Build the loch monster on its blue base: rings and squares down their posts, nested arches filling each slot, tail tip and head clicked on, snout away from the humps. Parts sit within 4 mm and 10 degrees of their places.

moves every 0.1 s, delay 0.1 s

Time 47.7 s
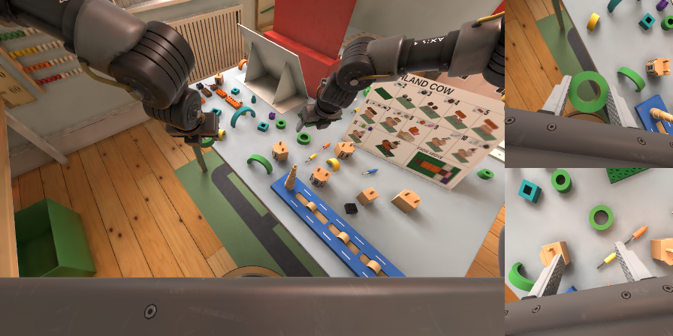C555 R547621379492592537598500521073e595526320 L461598343500587549600500500049e413500314 E500555

R512535545510483503500e511543502
R508537528507490502500e505542503
R504533514
R500520504502499501500
hold
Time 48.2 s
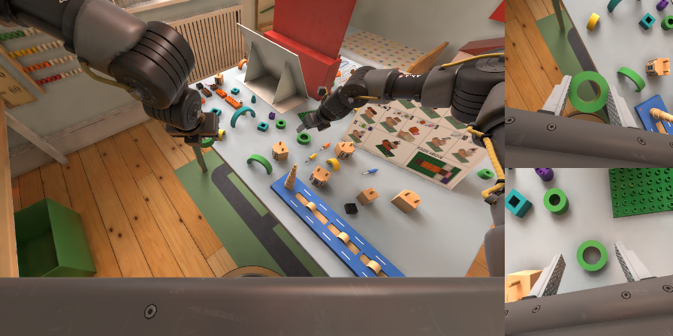C555 R551638394481588544592500540073e598545321 L461598343500587549600500500049e413500314 E500555

hold
hold
hold
R500515500
R500529500
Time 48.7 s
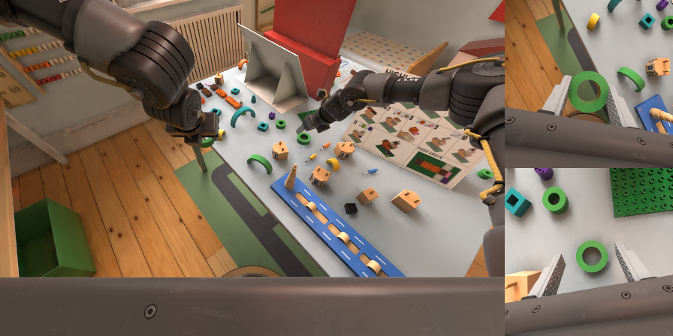C555 R551638395480587545592500540073e598546321 L461598343500587549600500500049e413500314 E500555

R500536500499500500500
R500530501
R499520500
hold
hold
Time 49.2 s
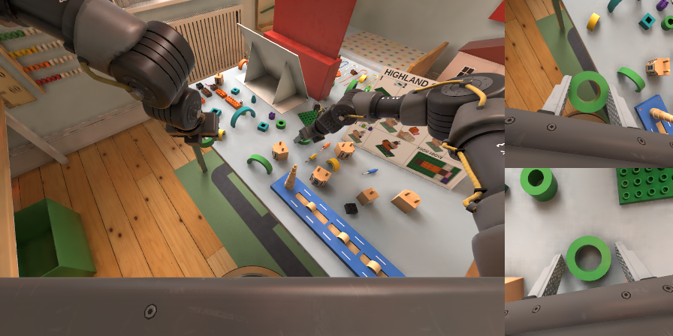C555 R551652394480588544592500540073e595556322 L461598343500587549600500500049e413500314 E500555

hold
hold
R500500501500500500460
R500500500500500500460
R500499500500500500460
hold
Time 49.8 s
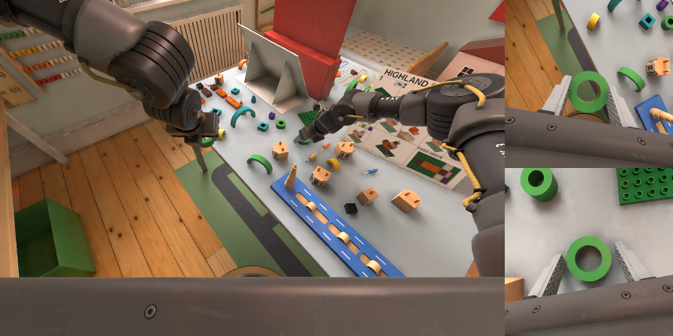C555 R551652395480588544592500540065e595556322 L461598343500587549600500500049e413500314 E500555

R500499500500500500460
R500500500500500500490
R500490500500500500490
R500473500500500500490
R499454498
R498442494
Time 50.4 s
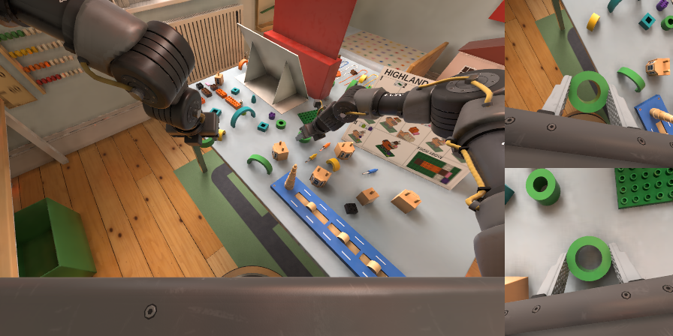C555 R551648395480588544592500540056e596553322 L461598343500587549600500500049e413500314 E500555

R493440484500496500500e515456491
R487447467500488500500e521459486
R481459451499481500500e523465483
R478468442499477500500
R476473439499476500500
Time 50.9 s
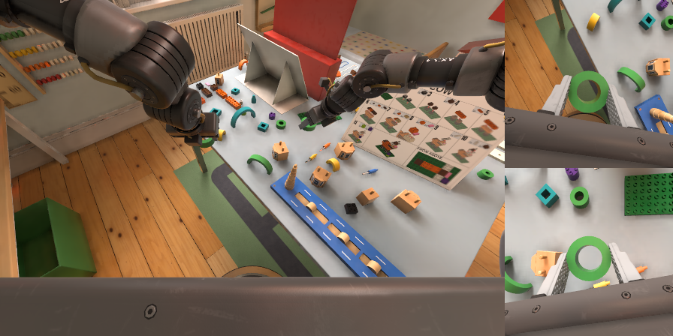C555 R546621383475587542585500552056e606534316 L461598343500587549600500500049e414500314 E500555

R475474437499477500500
R475474437499477500500
R476474437499477500500e509479487
R477480438499476500500e505482490
R478490441499477500500e503489494
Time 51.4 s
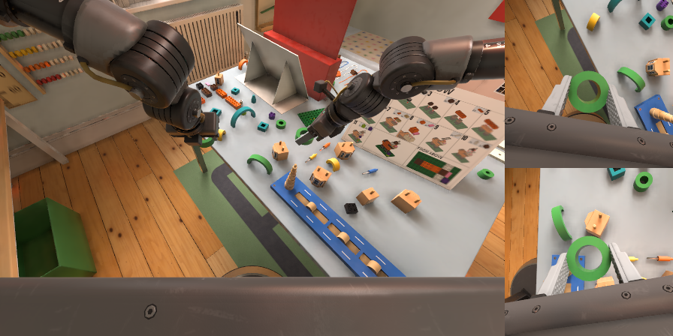C555 R534607352461587529558499581056e614523308 L461598343500587549600500500049e413500314 E500555

R482505452499481500500e499502501
R489522472e498514507
R495525489e498517508
R499515497e499510504
hold
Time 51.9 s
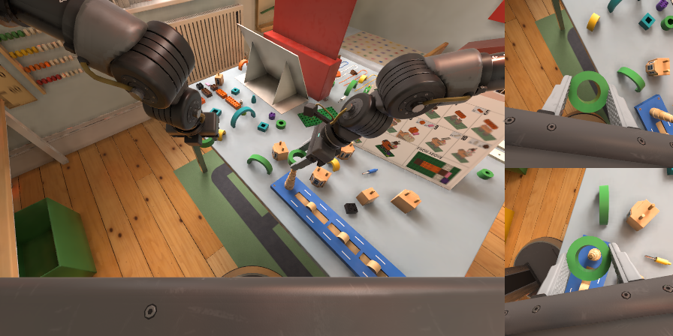C555 R527611333455588518537500593056e614525309 L461598343500587549600500500049e413500314 E500555

R500500499500499500500
hold
hold
R500517500
R500533500
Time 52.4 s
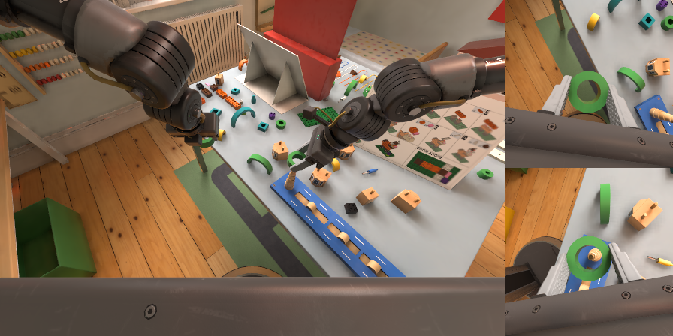C555 R527612333455588517536500593056e614525309 L461598343500587549600500500049e413500314 E500555

R500545500
R500547501e498535508
R500548500e496537507
R500545499e498534504
R500536499e498528504
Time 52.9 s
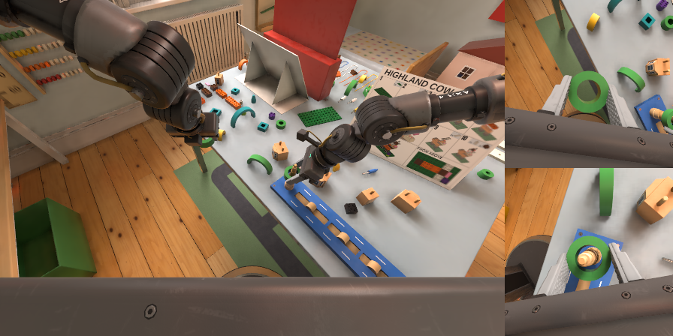C555 R527631333455588517536501593056e612541313 L461598343500587549600500500049e413500314 E500555

R501526500e499519502
R501520500
R500516500
R500509500
hold
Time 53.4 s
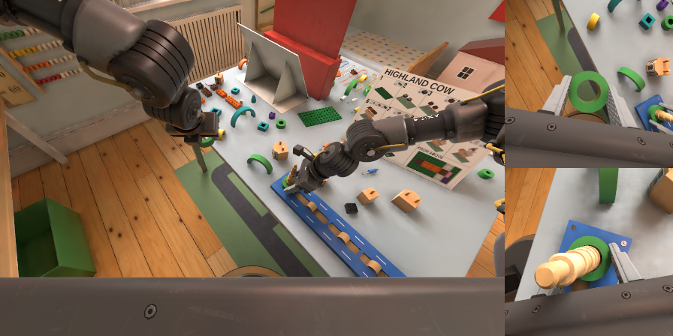C555 R527647333455588517536500593056e611552314 L461598343500587549600500500049e413500314 E500555

hold
R500497499
R500493499
hold
R501497500
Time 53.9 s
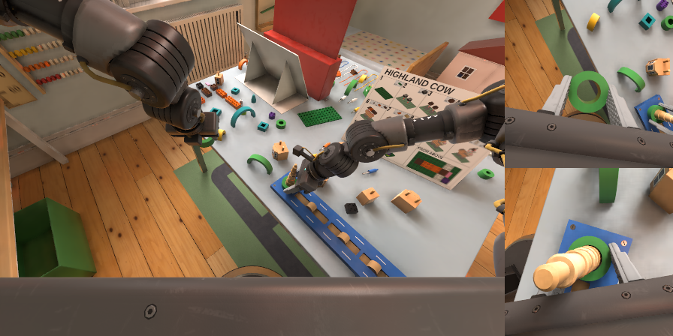C555 R527646333455588517536500593056e611552314 L461598343500587549600500500049e413500314 E500555

hold
hold
R500503500
R500505500
R500505500
hold
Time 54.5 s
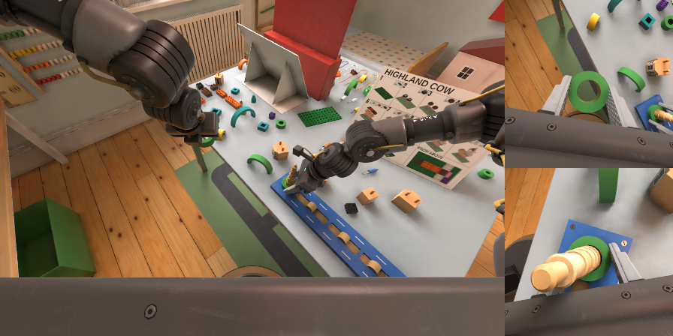C555 R527647333455588517536500593056e611552314 L461598343500587549600500500049e413500314 E500555

hold
hold
R500500500501500500514
hold
hold
hold
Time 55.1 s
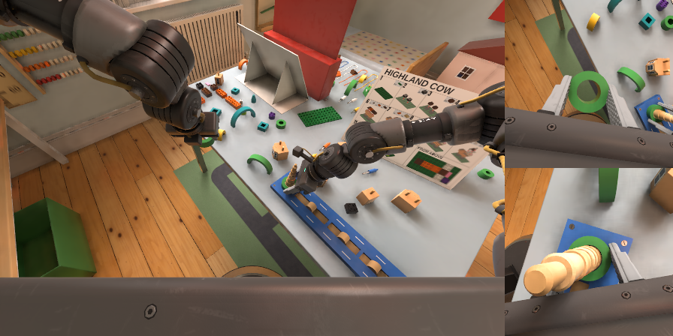C555 R527648333455587518536500593063e611553314 L461598343500587549600500500049e413500314 E500555

hold
hold
R500491500 L510501498500504500500
R500476500 L527503496500510500500
R503460499e506468496 L545506494500516500500
R508449498e511457491 L559508492500521500500
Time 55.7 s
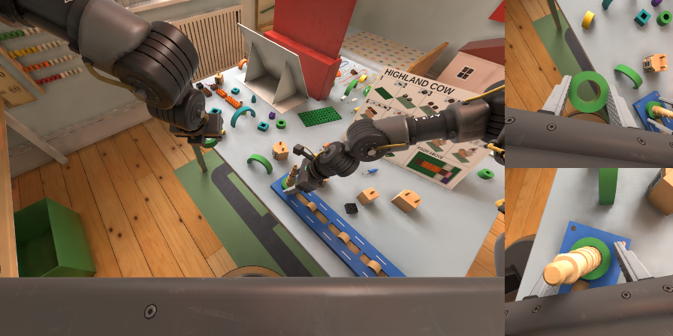C555 R527645333455587518536500593070e612550314 L464598343502587549600500496049e416501315 E500555

R520449495498498497500 L565508491500524499500
R535457490496494492500 L568509490500526499500e533515508
R547466487496491488500 L568508490500526499500e533515507
R554473486496490487500 L568508489500526499500e534517506
R558476485496490487500e525479470 L568509489500526499500e532519506
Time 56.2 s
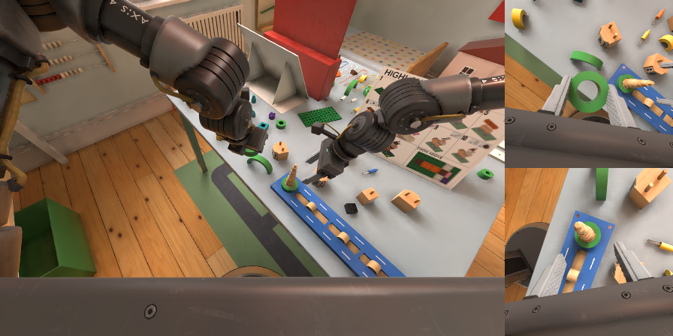C555 R540621330462592512530499596070e620529306 L498603339522588543589500454049e434507319 E500555

R559477485496491487500e525486469 L567510489500527499500e532521505
R558477485497491487500 L556514490500523499500e528521504
R558476486497490487500 L540519493500515499500
R557476486498490487500 L522517496500507499500
R558476486498491486500
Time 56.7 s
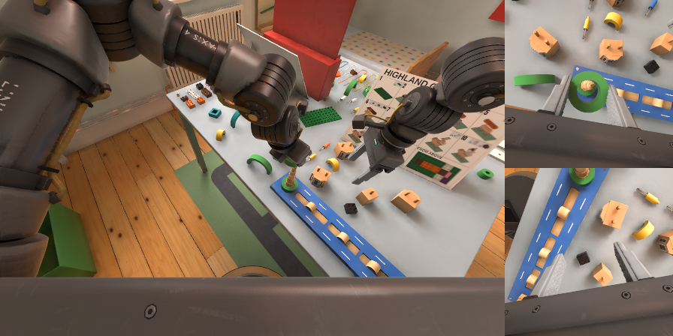C555 R569609322481598503513499599070e631520290 L527610334537588531564500423049e449518322 E500555

R553479487498492487500e511487475 L501502500
R542482490499493490500e506485479
R528488494499495493500
R513494497
R504499499
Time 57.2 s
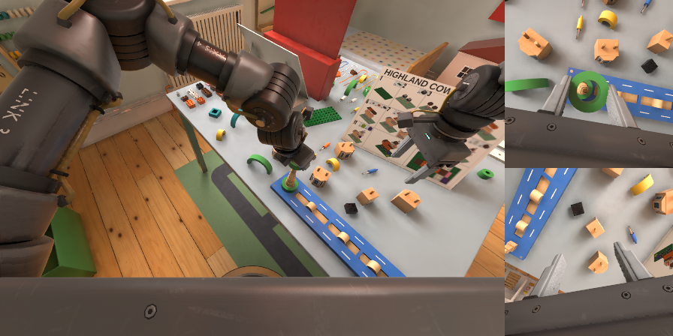C555 R591599317497600501501499600070e637513278 L530612333538587530563499422049e451520322 E500555

hold
hold
L499514500
L498529501501500500500
L499540501
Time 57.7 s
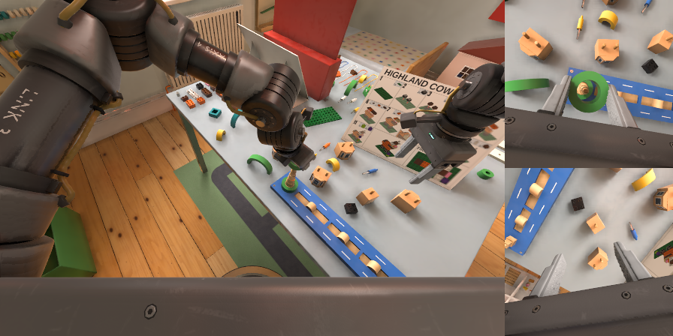C555 R593599317500600500500500600070e637513278 L530614333538587530563499422049e451521323 E500555

L499542501
L500541500
L500537499
L499529499e503523502
L499521499e502516501
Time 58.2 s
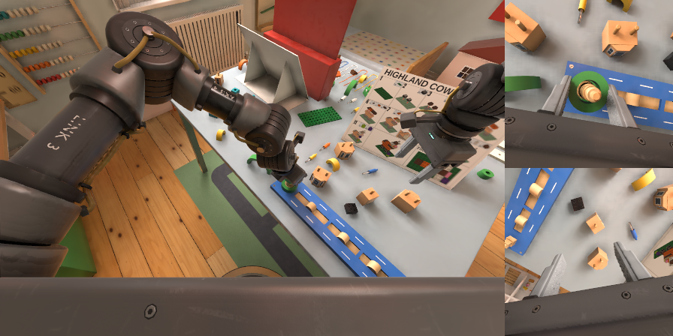C555 R593599317500600500500500600070e637513277 L530634334538587531563500422049e453538325 E500555

L500516500e498517501
L500514500e495523503
L499509500
hold
hold
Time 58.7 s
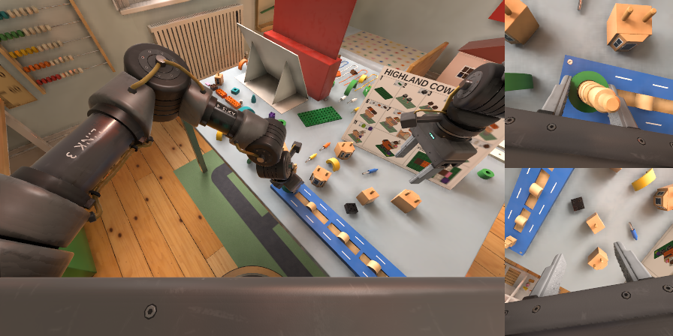C555 R593598317500600500500500600070e637513277 L530642333538587531563500422049e452547326 E500555

L500501500
hold
L500501500500500500517
hold
hold
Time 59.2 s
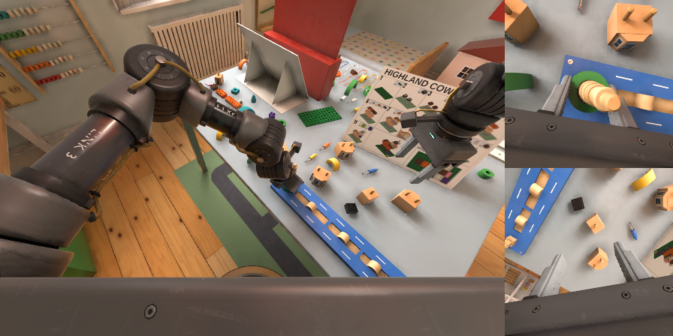C555 R593598317500600500500500600070e637513277 L530642334538587531563500422049e452547326 E500555

hold
R491500500 L499490500
R476500500 L499472500
R460500500 L490456498499500501500
R447499500e466482535 L475450493496501504500
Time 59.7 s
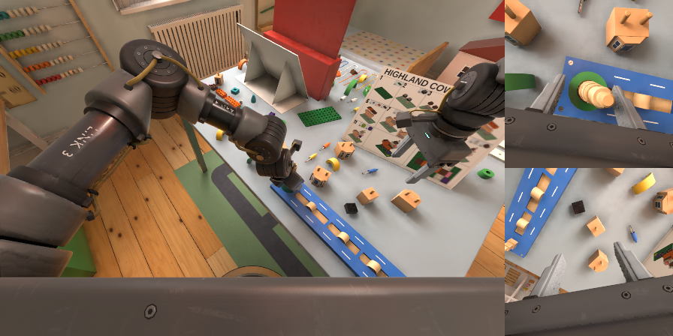C555 R589599317500600500500500600070e635512280 L529638334538587531563500422066e451544326 E500555

R440499500e458480539 L458454489494501507500
R437499499e453482539 L445463487493501510500
R437500499e449487537 L437472485492501511500
R438500500e446488534 L435474484491501511500
R438500500 L435475483490501512500
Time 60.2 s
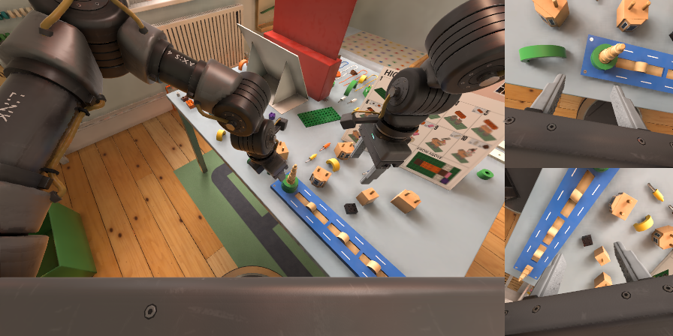C555 R561599317500600500500500600070e613504299 L509618328528593522562500421066e437523325 E500555

R439499499 L435474483491501512500e459467486
R445500499 L435474483491501512500e459468483
R456500500 L435474483491501512500e458470481
R471500500 L441476484491501511500e462476481
R488500500 L452481487493501509500e470482483
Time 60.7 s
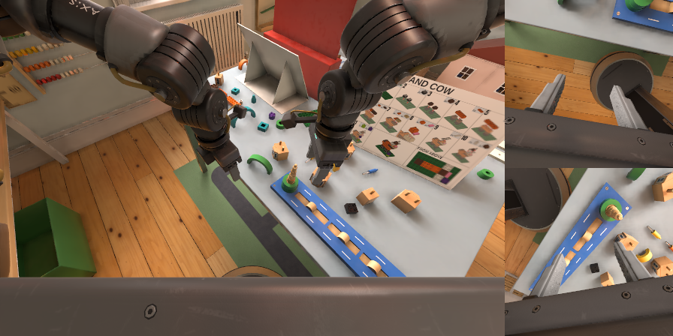C555 R532599316500600500500500600070e587500312 L476604320509599507560500420066e415507318 E500555

R498500500 L468487491495501506500e481488488
L485494496
L496499499499500502500
hold
hold
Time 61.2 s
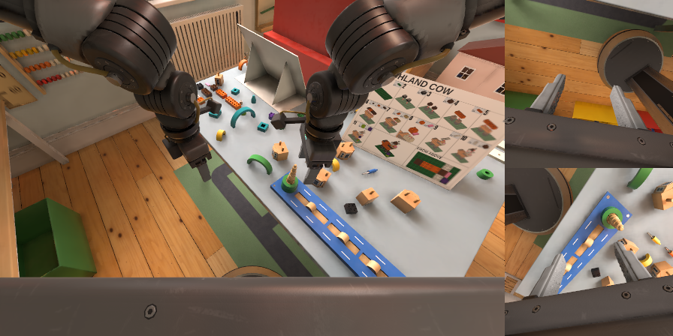C555 R529599317500600500500500600070e583500313 L461599316501600501559500420066e406501313 E500555

hold
B498500503
B495500507
R500499499 B492500513
B489500518
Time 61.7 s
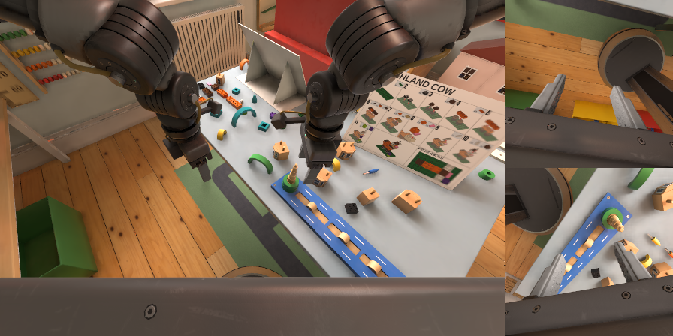C555 R529599316500600500500500600070e583500312 L461599316500600500560500420066e406501312 E500555

B486500523
B482500528
R499500500 B479499533
B475499538
L499499498 B472499542
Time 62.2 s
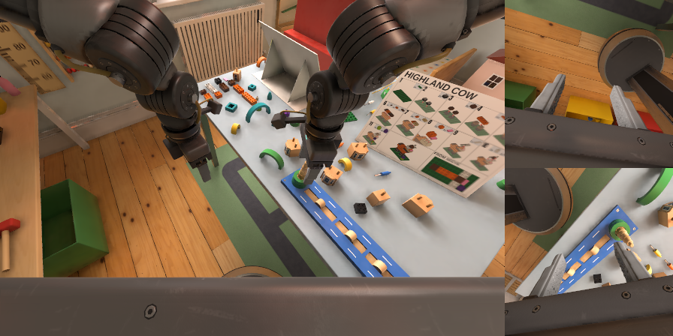C555 R529599316500600500500500600070e582500312 L461599316500600500560500420066e405501310 E500555

B470499546
L500499499 B467498552
B464498556
B461498559
B459498562
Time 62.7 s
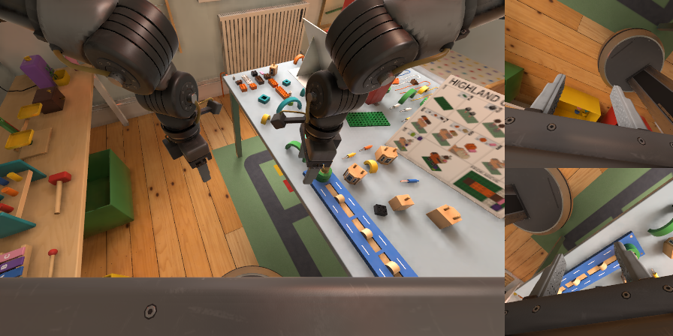C555 R529599316500600499500501600070e583500312 L461599316500600500560500420066e406501312 E500555

B456497568
R500499499 B454497571
L499500499 B452497573
B452497574
B449496579
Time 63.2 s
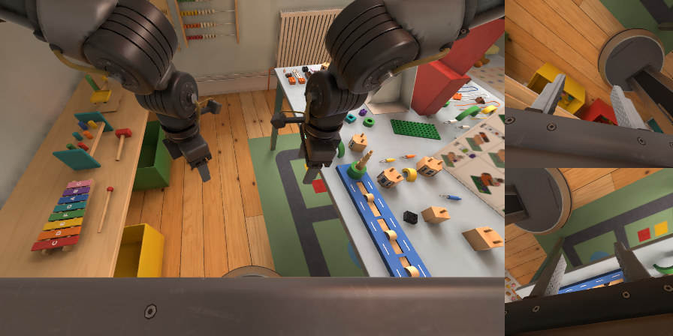C555 R529599317500600499500501600070e581500312 L461599316500600500560500420066e404501307 E500555

B447496581
R500500499 B446496582
B446495583
B444495586
R500500500 B443495586
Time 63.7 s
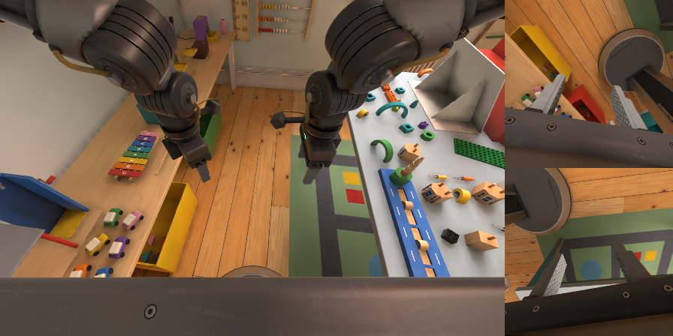C555 R529599317500600500500500600070e584500313 L461599316500600500560500420066e406501313 E500555

B444495585
B443495586
B443495586
B443495586
B443495587
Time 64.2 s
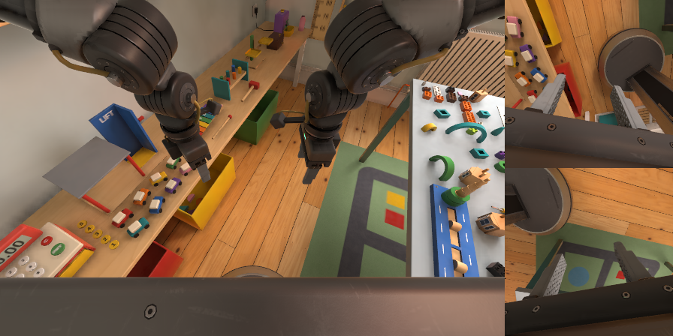C555 R528599317500600500500500600070e583500313 L461599316500600500560500420066e406501312 E500555

B444495585
B445495585
B446495583
B447495580
B447495579
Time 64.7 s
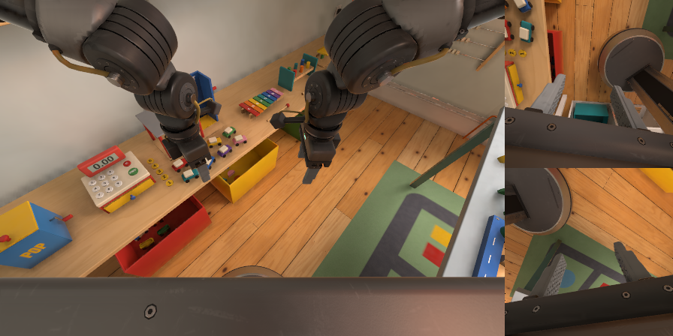C555 R528599317500600500500500600070e583500313 L461599316500600500560500420066e406501313 E500555

B450495575
B451496573
R501500500 B454496569
B456496566
B457496563
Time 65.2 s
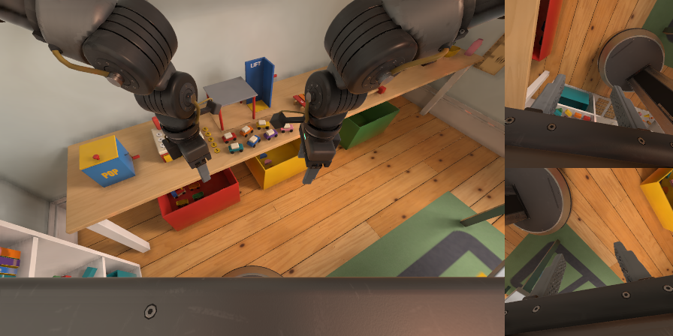C555 R528599317500600500500500600070e583500313 L461599316500600500559500420066e406501313 E500555

R501500500 B459497558
B462497553
B465498550
L502500501 B467498546
B471498540
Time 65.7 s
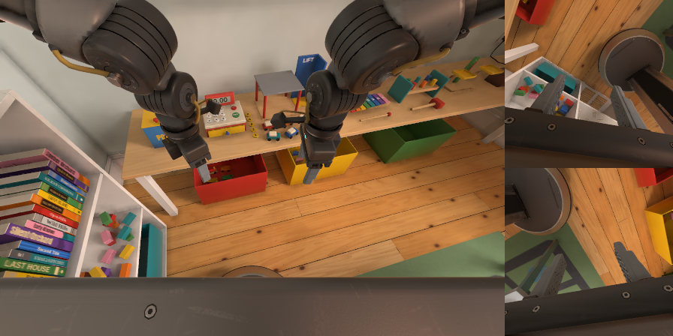C555 R529599317500600500500500600070e583500313 L461599316500600500560500420066e406501313 E500555

B474498536
R501500500 B476499531
L501500501 B479499525
B483499521
B486499518
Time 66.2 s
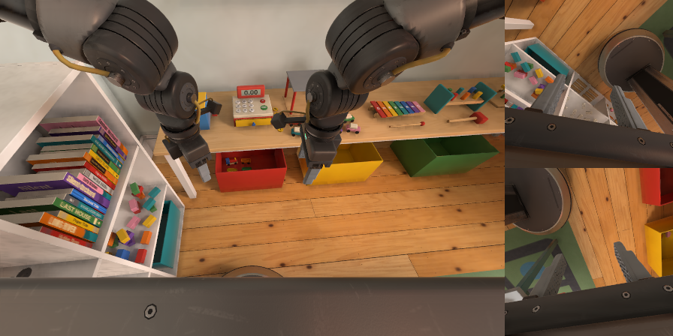C555 R529599317500600500500500600070e583500312 L461599316500600500560500420066e405501311 E500555

R501501501 B489499515
B492499511
B496500506
hold
hold
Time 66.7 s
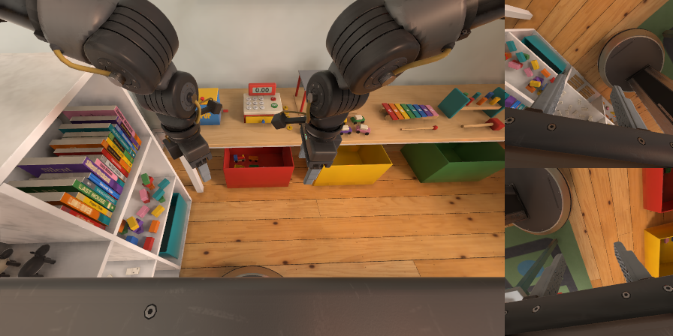C555 R529599317500600500500500600070e584500313 L461599316500600500560500420066e406501313 E500555

hold
L500500500
hold
hold
hold
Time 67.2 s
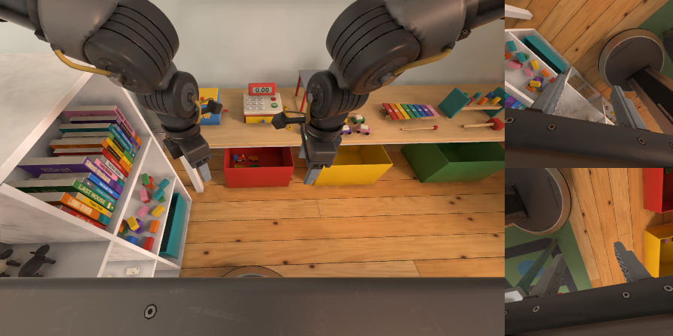C555 R529599316500600500500500600070e584500313 L461599316500600500560500420066e406501313 E500555

hold
hold
B497500500
B494500500
B490500498
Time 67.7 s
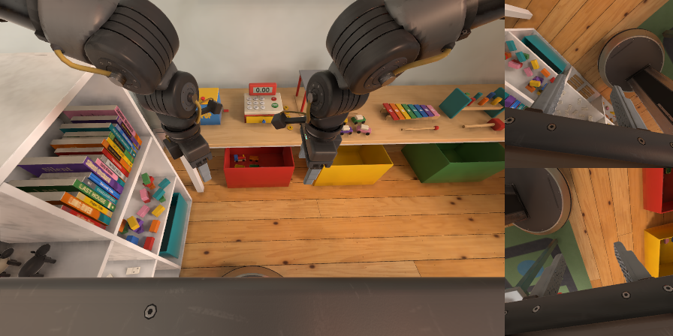C555 R529599316500600500500500600070e584500312 L461599316500600500560500420066e406501312 E500555

B486500498
B482500497
B479500497
B475500496
B472500496
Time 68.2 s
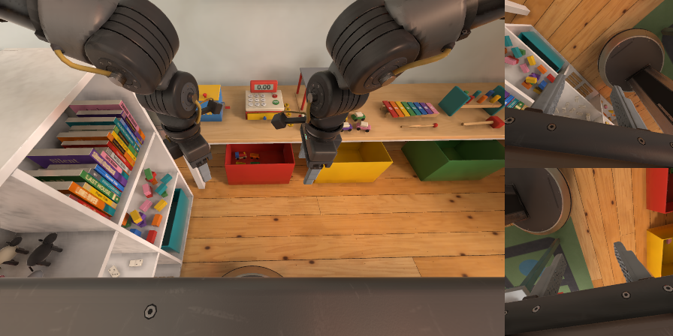C555 R529599316500600500500500600070e584500312 L461599316500600500560500420066e406501312 E500555

B468501496
B465501496
B461501497
B458501498
B454501498
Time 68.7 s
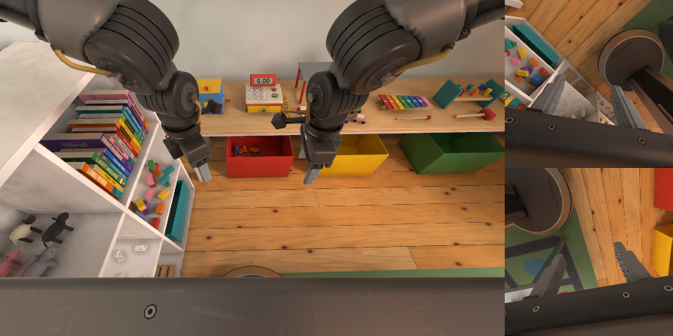C555 R529599316500600500500500600070e584500310 L461599316500600500560500420066e406501310 E500555

B452501499
B449501500
B447501501
B444501502
B440501502
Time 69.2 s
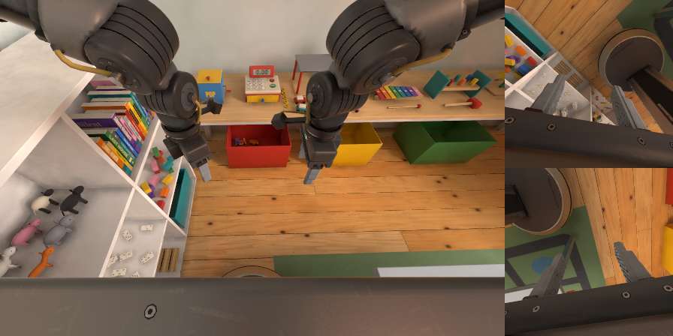C555 R529599316500600500500500600070e584500312 L461599316500600500560500420066e406501313 E500555

B439500502
B436500503
B434500502
B431500501
B431500501
